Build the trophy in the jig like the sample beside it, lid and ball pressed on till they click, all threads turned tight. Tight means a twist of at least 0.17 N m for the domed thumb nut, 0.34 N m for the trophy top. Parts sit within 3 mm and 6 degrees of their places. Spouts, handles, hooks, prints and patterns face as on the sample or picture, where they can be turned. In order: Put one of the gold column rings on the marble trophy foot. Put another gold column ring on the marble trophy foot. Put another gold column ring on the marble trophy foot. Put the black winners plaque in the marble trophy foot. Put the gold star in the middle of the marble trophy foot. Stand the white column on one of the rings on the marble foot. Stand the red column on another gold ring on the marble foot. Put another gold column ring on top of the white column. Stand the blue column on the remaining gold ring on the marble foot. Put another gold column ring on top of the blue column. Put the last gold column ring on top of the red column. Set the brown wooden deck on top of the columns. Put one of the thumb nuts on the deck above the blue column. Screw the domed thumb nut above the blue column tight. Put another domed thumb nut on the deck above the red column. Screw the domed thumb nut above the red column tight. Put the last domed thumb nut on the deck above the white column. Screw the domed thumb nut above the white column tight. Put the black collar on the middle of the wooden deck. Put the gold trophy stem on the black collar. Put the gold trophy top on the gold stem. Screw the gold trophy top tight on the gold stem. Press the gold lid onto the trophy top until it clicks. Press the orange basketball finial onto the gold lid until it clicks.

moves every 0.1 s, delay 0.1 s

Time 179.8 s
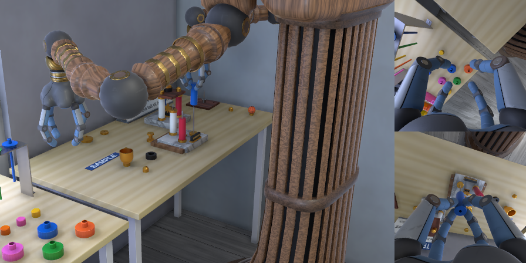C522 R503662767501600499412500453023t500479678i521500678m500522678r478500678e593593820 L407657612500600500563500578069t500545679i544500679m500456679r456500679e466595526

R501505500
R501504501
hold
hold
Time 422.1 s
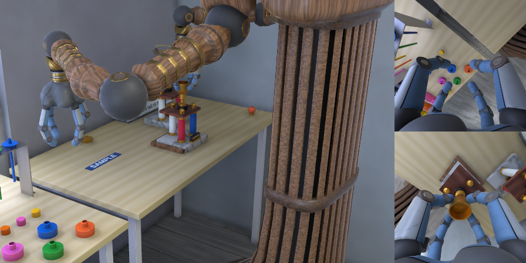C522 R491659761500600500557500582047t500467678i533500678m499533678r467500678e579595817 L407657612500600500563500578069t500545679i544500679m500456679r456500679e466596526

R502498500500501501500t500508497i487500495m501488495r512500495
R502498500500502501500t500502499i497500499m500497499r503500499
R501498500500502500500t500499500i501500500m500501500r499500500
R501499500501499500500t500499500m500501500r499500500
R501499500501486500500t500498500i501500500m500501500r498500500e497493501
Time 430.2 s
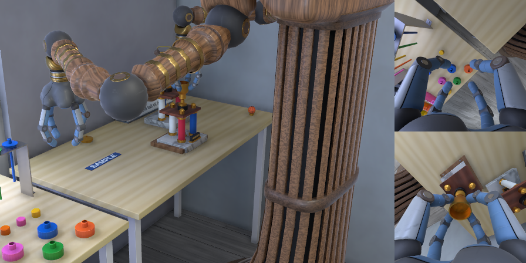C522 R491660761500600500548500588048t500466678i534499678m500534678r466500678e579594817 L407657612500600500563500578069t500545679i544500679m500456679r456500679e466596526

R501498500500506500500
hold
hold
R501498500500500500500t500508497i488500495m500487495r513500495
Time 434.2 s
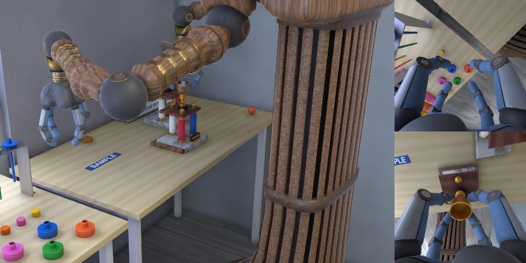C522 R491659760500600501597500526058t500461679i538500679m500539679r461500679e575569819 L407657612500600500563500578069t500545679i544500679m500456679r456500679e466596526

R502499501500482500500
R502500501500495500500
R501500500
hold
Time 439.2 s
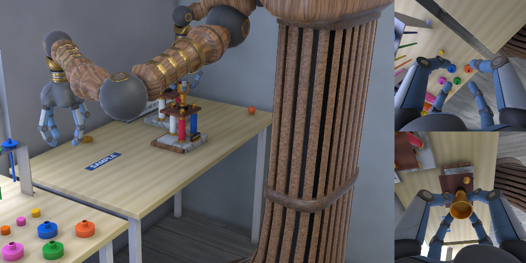C522 R491660761501600500511500401055t500463679i539498678m503538678r464502678e576574819 L407657612500600500563500578069t500545679i544500679m500456679r456500679e466596526

Rt500498500i500501500m499500500r499499500
Rm498500500r498499500
Rm497501501
Rr498499501
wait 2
R501493499500501501500t500498500i502501501m500503500r498500500 L501496505t500497500i497500500m500503500r503500500
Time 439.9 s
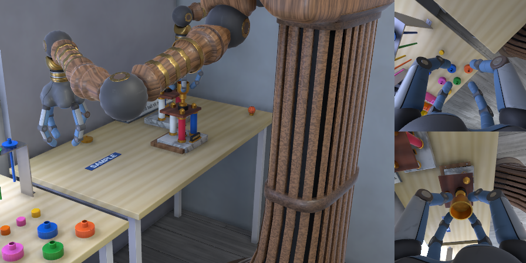C522 R491660761501600500511500401057t500461679i539499678m501538679r461500679e576574819 L407657612500600500563500578069t500545679i544500679m500456679r456500679e466596526

R500486499500502501500 L500494511500501500500t500497499i495500498m500505498r505500498
R502480501t500498500 L499498524500503501500t500489496i483500494m500517494r517500494
R506476504i501500500 L497504536500505501500t500498499i497500499m500503499r503500499
R518478511499501500500e521485504 L496509545500506501500t500493498i490500497m500510497r510500497
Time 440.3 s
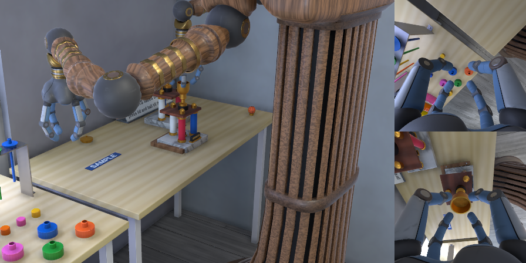C522 R491653760500600500509500400062t500459679i540500679m501541679r459500679e576571819 L406657619499600500565501576052t500537676i534500676m500466676r466500676e462596529

R531484517 L496513549500506501500t500504502i508500503m500492503r492500503e465506535
R540491522500500500500 L496514551500506501500t500504502i507500503m500493503r493500503e466506538
R544495524 L497514550500506501500e469507539
R545499525 L496516550501506501500t500502501e471509540
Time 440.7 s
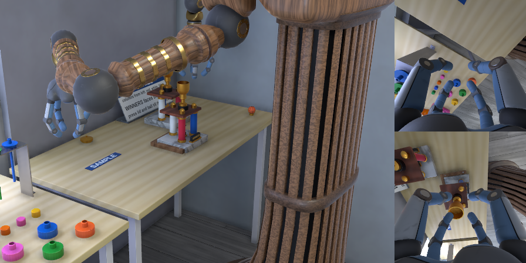C522 R507647770500600500509500400063t500459679i541500679m501541679r459500679e597565822 L403664643499600499573501568061t500541678i540500679m500460679r460500679e444600548

R544499525 L496515550501506501500
R544499524 L495515550501506502500
R544500525 L495515550501506502500
R545500525 L495515549501506501500e479506545
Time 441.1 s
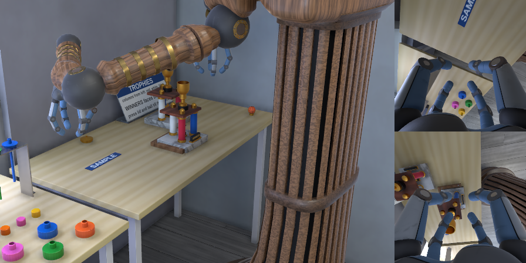C522 R526647781499600500509500400063t500459679i541500679m501541679r459500679e622565821 L400671665498600500579502561062t500541679i541500679m500459679r459500679e433604566

R545500525 L495515549501506501500e481504546
R544500525 L495515549501506502500e483505547
R544500524 L496515550501506502500e486507548
R542502523 L495515550501506501500e488506549
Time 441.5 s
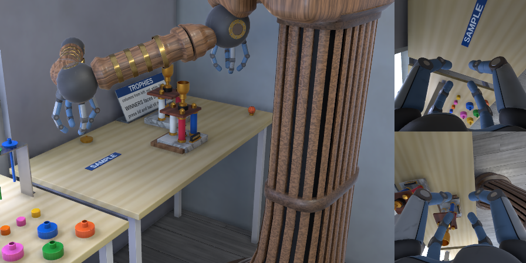C522 R545647792499600500509500400063t500459679i541500679m501541679r459500679e647565813 L398678688497600500584502554062t500541679i541500679m500459679r459500679e425606586

R539506522 L494515549501506501500e490503549
R532515518 L494516549501506502500
R525520513 L495515549501507502500
R514519507 L494515549501507501500
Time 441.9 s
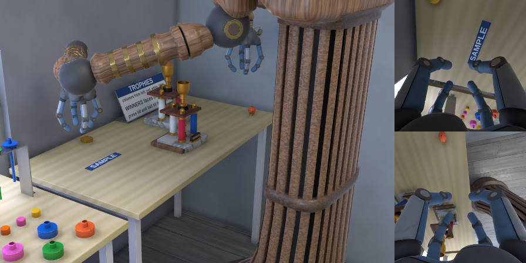C522 R559653801500600500509500400063t500459679i541500679m501541679r459500679e663567806 L395685710496600501589503546062t500541679i541500679m500459679r459500679e422608608

R506514502 L493515549502506501500e500503551
R501507499 L493516549502506502500e502501551
L494515548501506502500e505500553
L494514548501506502500
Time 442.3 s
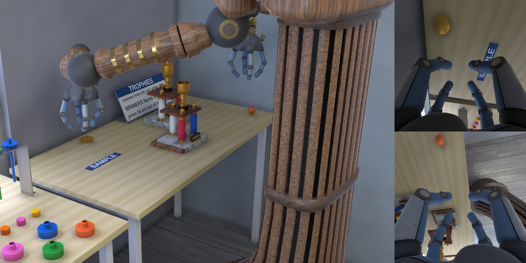C522 R561657802500600500509500400063t500459679i541500679m501541679r459500679e664570805 L392693732496600501593503537062t500541679i541500679m500459679r459500679e423608631

L494514548502506502500
L494516546502506501500
L494517544502506501500
L495520536501505502500
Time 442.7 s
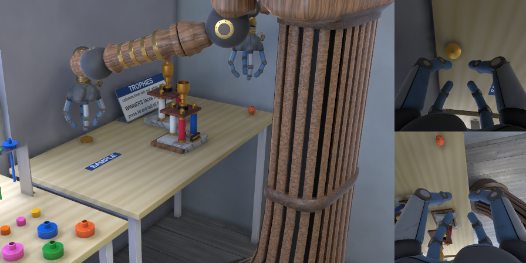C522 R561657802500600500509500400063t500459679i541500679m501541679r459500679e664570805 L390700753496600503596503529062t500541679i541500679m500459679r459500679e429610655

L496522527501503502500
L497519513
L498513503e509503512
L499507498
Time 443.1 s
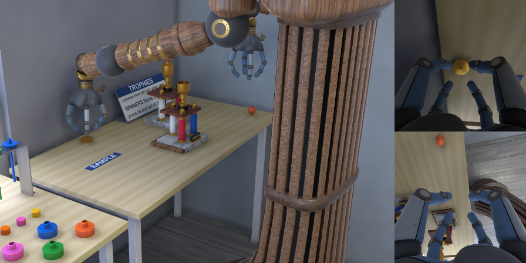C522 R561657802500600500509500400063t500459679i541500679m501541679r459500679e664570805 L389709761495600503596504526062t500541679i541500679m500459679r459500679e436612667

hold
hold
hold
hold
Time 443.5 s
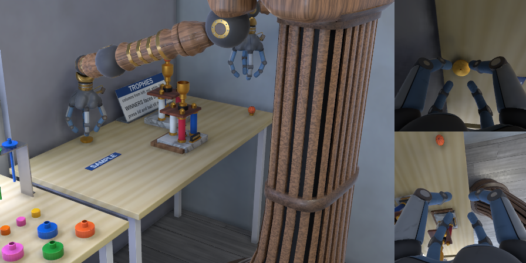C522 R561657802500600500509500400063t500459679i541500679m501541679r459500679e664570805 L388710761494600503596505526062t500541679i541500679m500459679r459500679e436612666

hold
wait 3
R500498497 L500499498
hold
hold
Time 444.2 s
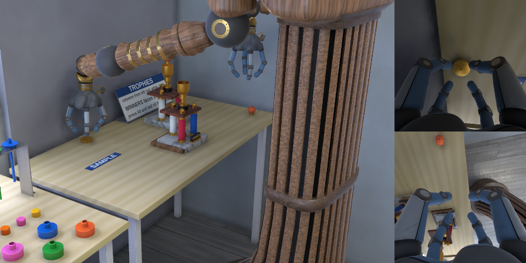C522 R561657801500600500509500400063t500459679i541500679m501541679r459500679e664569805 L388710761494600503596505526062t500541679i541500679m500459679r459500679e436612666

L500498498
hold
L500500498
L501505498
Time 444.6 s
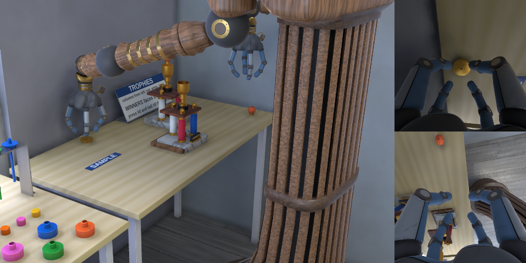C522 R561657801500600500509500400063t500459679i541500679m501541679r459500679e664569805 L388709760494600503596505526062t500541679i541500679m500459679r459500679e436612666

L501510498
L501516497500501500500
L501519497
L501515498
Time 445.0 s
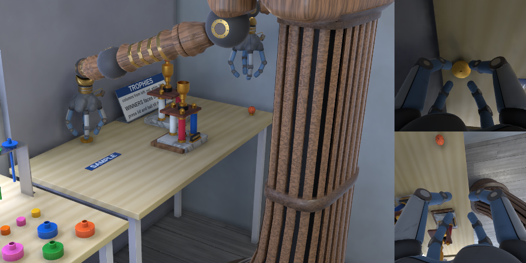C522 R561657801500600500509500400063t500459679i541500679m501541679r459500679e664569805 L388715760494600503597505525062t500541679i541500679m500459679r459500679e438615668

L500509499
L500504498
hold
hold
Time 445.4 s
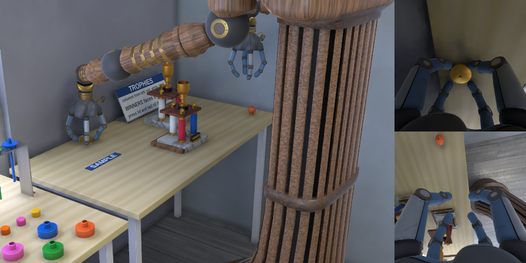C522 R561657801500600500509500400063t500459679i541500679m501541679r459500679e664569805 L388719760494600503597505525062t500541679i541500679m500459679r459500679e440616670

Lt500495500i495500500m500505500r505500500
hold
Lt500495500i495500500m500505500r505500500
Lt500496500i495500500m500505500r505500500
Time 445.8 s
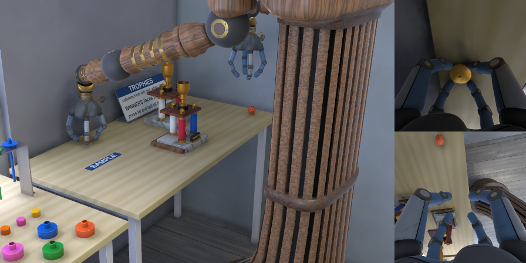C522 R561657801500600500509500400063t500459679i541500679m501541679r459500679e664569805 L388719760494600503597505525054t500537679i537500679m500463679r463500679e440616670

Lt500497499i495500498m500505498r505500498
Lt500494497i489500495m500510495r510500495
Lt500491495i485500493m500514493r514500493
Lt500491496r513500494
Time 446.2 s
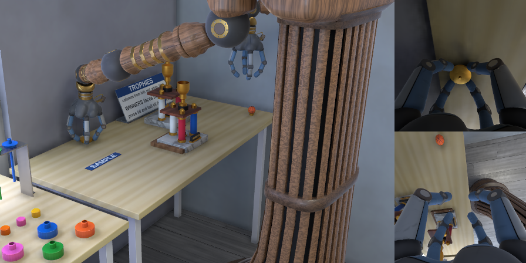C522 R561657801500600500509500400063t500459679i541500679m501541679r459500679e664569805 L388719760494600503597505525050t500535678i535500678m500466678r466500678e440616670

L501495498i487500494m500512495
L501489498r512500495
L502478498
L504464498501501500500e486485489
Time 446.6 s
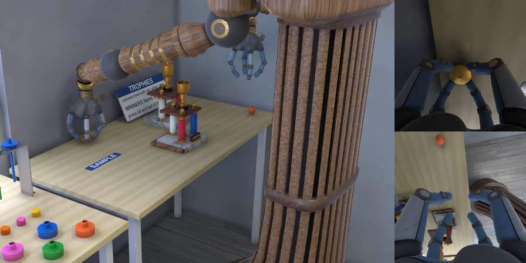C522 R561657801500600500509500400063t500459679i541500679m501541679r459500679e664569805 L388715760494600503597505525049t500535678i535500678m500466678r466500678e437615667

L510455499501503500500e483480485
L519452498500507500500e484481484
L531457498500511499500e486484485
R500499499 L540464498499513499500
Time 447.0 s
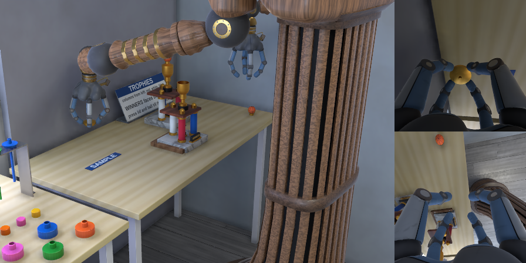C522 R561657801500600500509500400063t500459679i541500679m501541679r459500679e664570805 L396696760494600505599505516049t500535678i535500678m500466678r466500678e429607657

L546470499499515499500
L548473499500516499500
L548473499500517499500i487501494m501512495
L548473498499517499500e497489500
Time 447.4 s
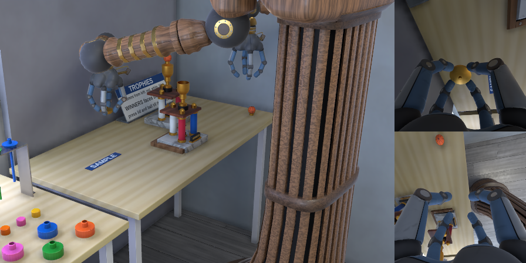C522 R560657801500600500509500400063t500459679i541500679m501541679r459500679e664570805 L416683760495600506600506492049t500535678i535500678m500466678r466500678e426604651

L549473498499516499500e497486503
L548474498499516499500
L548473499499517499500
L549473499500517499500
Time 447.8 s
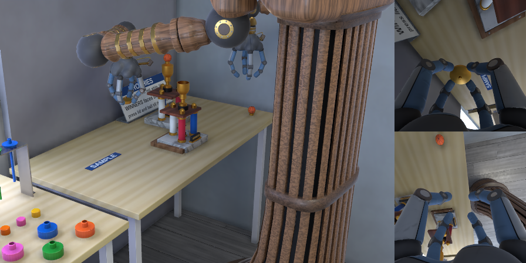C522 R560657801500600500509500400063t500459679i541500679m501541679r459500679e663570805 L437672760496600507595506468049t500535678i535500678m500466678r466500678e425598651

L549473499500516499500e501487511
L548473499499516499500
L548473499499517499500
L548473499499517499500
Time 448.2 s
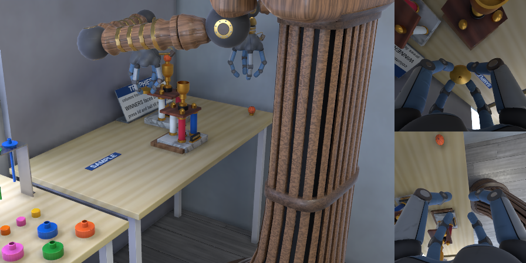C522 R560657801500600500509500400063t500459679i541500679m501541679r459500679e663570805 L458660760498600507584506446049t500535678i535500678m500466678r466500678e425593656

L548473499500516499500e506487520
L548473499500516499500e507484522
L546474498500515499500
L543478498499514499500
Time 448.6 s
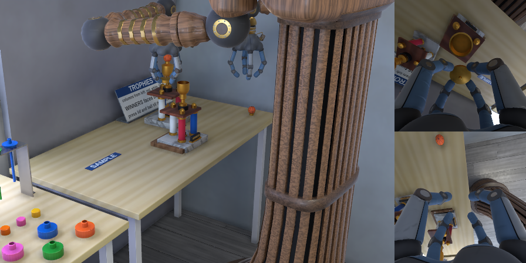C522 R560657801500600500509500400063t500459679i541500679m501541679r459500679e663569805 L479649760500600508568506427049t500535678i535500678m500466678r466500678e427587664

L535486499499512500500
L526496499500509500500
L516505499500506499500
L507511498
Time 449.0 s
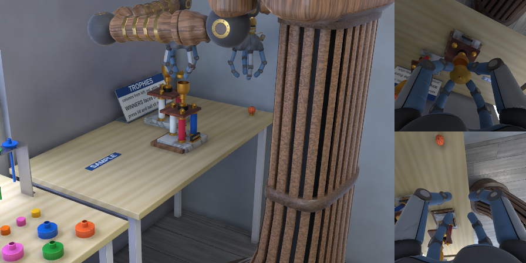C522 R561657801500600500509500400063t500459679i541500679m501541679r459500679e663569805 L490646760501600507558505419049t500535678i535500678m500466678r466500678e430585670

L501510498
L500505498
L500501498
hold
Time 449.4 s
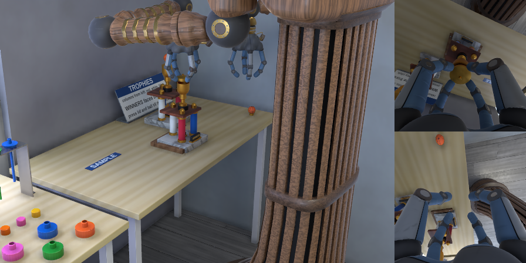C522 R560657801500600500509500400063t500459679i541500679m501541679r459500679e663569805 L491650760502600507557505418049t500535678i535500678m500466678r466500678e431588670

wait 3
Lt500491496i487502495
hold
hold
L500500499t500485493i478501490m500520491r520500491e500497501
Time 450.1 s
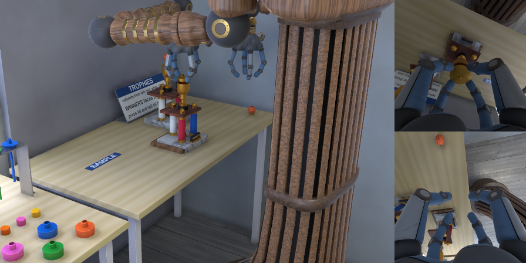C522 R560657801500600500509500400063t500459679i541500679m501541679r459500679e663569805 L491650760502600507557505418049t500535678i535501678m500466678r466500678e431588670

L501502500t500479489i470501484m500528485r529500485
L501504500t500478489i469501484m500529485r530501485
L501505500
L500505499500500500500
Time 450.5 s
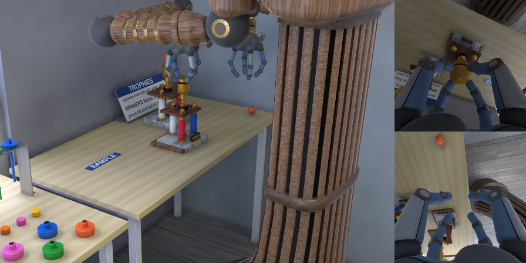C522 R560657801500600500509500400063t500459679i541500679m501541679r459500679e663569805 L491651760502600506557504418048t500534677i534500678m500467677r467500678e431588670

L500505499
L500505499
L500504498
L500504498
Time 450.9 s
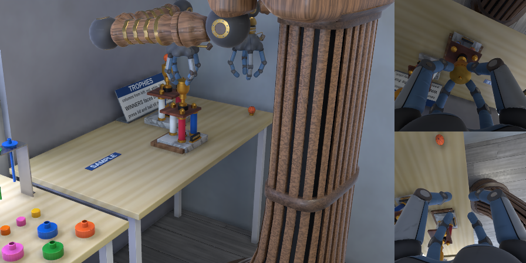C522 R560657801500600500509500400063t500459679i541500679m501541679r459500679e663569805 L491654761502600506557504418048t500534677i534500678m500467677r467500678e431590670

hold
L500499499
hold
hold
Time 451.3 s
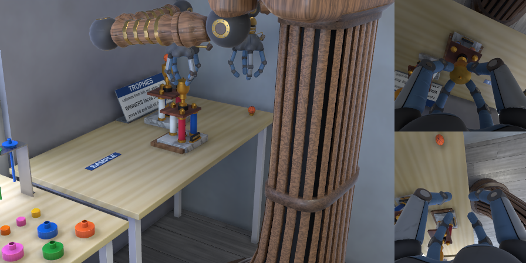C522 R560657801500600500509500400063t500459679i541500679m501541679r459500679e663570805 L491653761502600506557504418048t500534677i534500678m500467677r467500678e431590670

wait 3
L500501498
L500503498
L500504498
L500505499
hold
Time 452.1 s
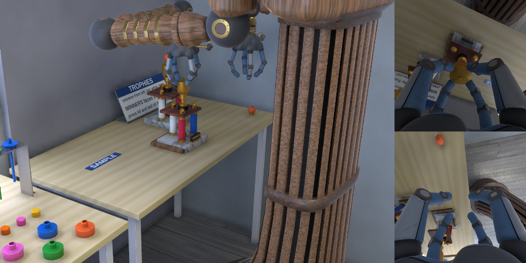C522 R561657801500600500509500400063t500459679i541500679m501541679r459500679e663569805 L492654761502600507557504418048t500534677i534500678m500467677r467500678e431590670

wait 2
L500507498
L500509498
L500511498t500480490i469500484m500530484r530500484
L500512499
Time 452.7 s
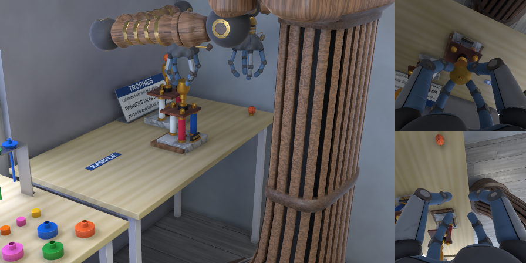C522 R561657801500600500509500400063t500459679i541500679m501541679r459500679e663570805 L492654761502600507557504418048t500534677i534500678m500467677r467500677e431590670

hold
hold
hold
L500508499
L500505499
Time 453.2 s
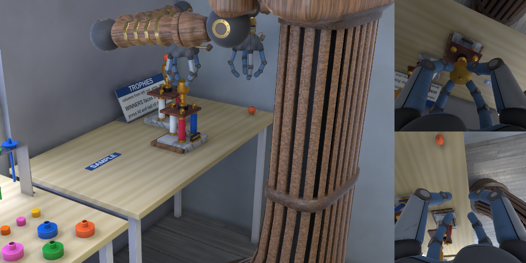C522 R560657801500600500509500400063t500459679i541500679m501541679r459500679e663570805 L492654761502600506557504418048t500534677i534500677m500467677r467500677e431591670

L500503499
L500500499
hold
hold
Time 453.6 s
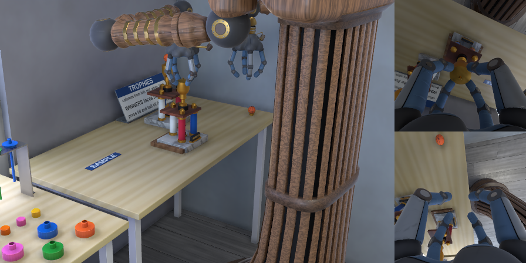C522 R560657801500600500509500400063t500459679i541500679m501541679r459500679e663570805 L492654761502600506557504418048t500535677i534500678m500467677r467500677e431591671

L500499498
hold
L500498499
L500497499
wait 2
R501497501500501500500t500505500i494500500m499494500r505500500 L500498499t500489495i484500493m500515493r516500493
R502495504500503500500 Lt500499500i499500500m500501500r501500500
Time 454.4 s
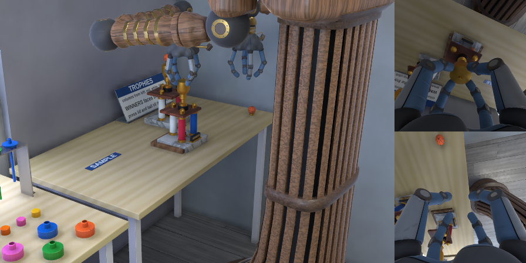C522 R561657802500600500508500400060t500460679i540500679m500540679r460500679e663569805 L491654761502600506557504418048t500535677i534500678m500467677r467500678e431591670

R504501511500507500500t500505500i494500500m500494500r505500500 Lt500501500i501500500m500499500r499500500
R506510518500511500500t500501499i498500499m500497499r502500499 L500498498t500501500i501500500m500499500r499500500
R508520526500516500500t500508497i489500496m500489496r511500496 Lt500501499i501500499m500499499r499500499
R509526531501519500500t500502500i498500500m500498500r502500500 L500497499t500502499i502500499m500498499r498500499
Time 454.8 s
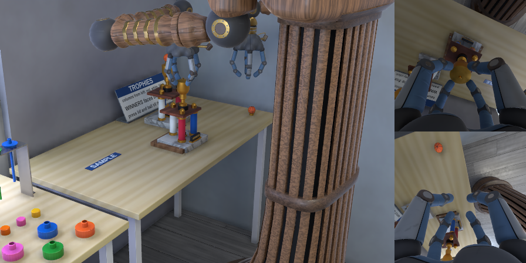C522 R563661810500600499492499400047t500466678i533500678m500533678r467500678e665573804 L491653761502600506557504418053t500538678i537500678m500465678r464501678e431590670

R510530535501521500500t500504499i493500498m500493498r506500498 L500492499
R511532537501522500500t500510496i485500493m500484493r515500493e499521499 L500487498
R512534538501523500500t500499501i503500501m500503501r498500501e499521499 L499482495t500501501i502500501m500497501r497500501
R511534539501523500500m500508503e496524500 L496480491t500501501i502500501m500496501r497500501
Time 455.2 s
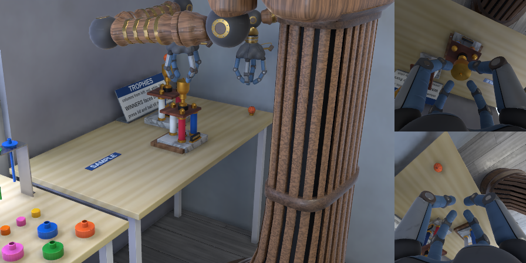C522 R567675827500600499460499408028t500474676i522500674m500522674r477500674e666582803 L491648760501600507557505418057t500539677i539500678m500463677r462501677e431588670

R511533538501523500500e494524501 L488485480t500502501i502500501m500496501r497500501e491491485
R511532538501522500500 L479493468i502500501e485495471
R510532535502521500500 L474502459r498499501e482504459
R509531532502520500500 L472507455m500499501e483508454
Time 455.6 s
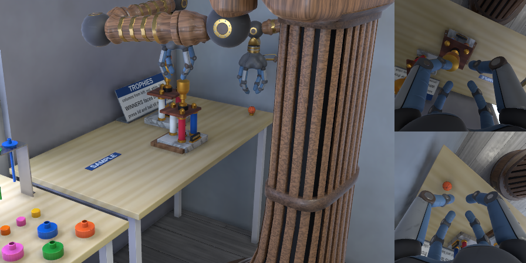C522 R572690844500600499432499427045t500467679i532500678m500532679r468500678e664592803 L483645748501600507557505418062t500541678i541500679m500459678r459500679e424586657

R507529525501515500500 L471508455e485507452
R505528517501510500500 L471509456
R503522508502505500500 L471510456
R501516502 L471510455e493505449
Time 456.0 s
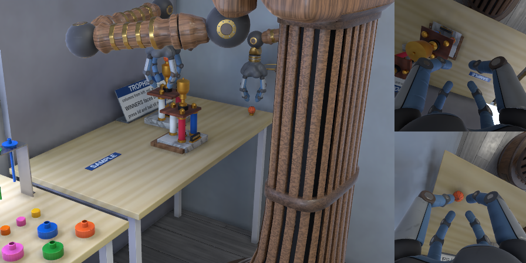C522 R574703852500600499420499439046t500467679i533500678m500532679r468500678e661600803 L471649729502600507557505418063t500541678i541500679m500458679r459500679e419590634

R500507499501500500500 L471508454
L470508454
L471509456
L472509457e504502449
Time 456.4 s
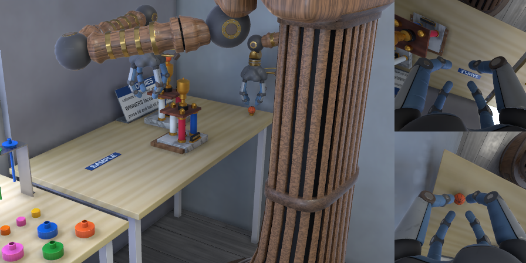C522 R574705852500600500420500439046t500467679i533500678m500532679r468500678e661601802 L458653710502600507557505418063t500541678i541500679m500458679r459500679e418593608

L473508459e506499453
L476506464
L483503473
R500499499 L490500483
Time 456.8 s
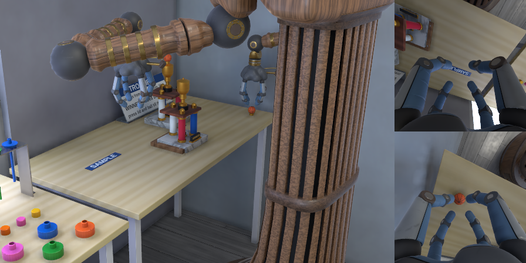C522 R574705852500600500420500439046t500467679i533500678m500532679r468500678e661601802 L448656695502600507557505418063t500541678i541500679m500458679r459500679e421593589

L496499492
L499499497
hold
hold
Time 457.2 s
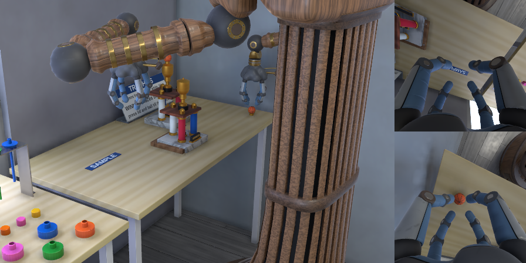C522 R574705852500600500420500439046t500467679i533500678m500532679r468500678e660601803 L447656693502600506557504418063t500541678i541500679m500458679r459500679e422593587

R500505499
R500512500
R500518500
R500520500
